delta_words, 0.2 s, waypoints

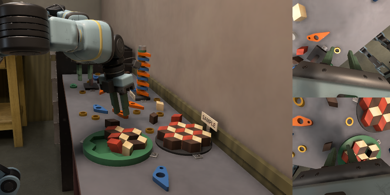R -65 321 877, 19 98 4, 74 -11 -66, 32. L -264 315 1280, 0 100 1, -68 0 -73, 43. Base. Camera 401, 1 30 95, 100 -5 0

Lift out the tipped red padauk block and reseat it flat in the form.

R left 5 near 29 tipaway 1 ccw 7 tipright 7 B500500500
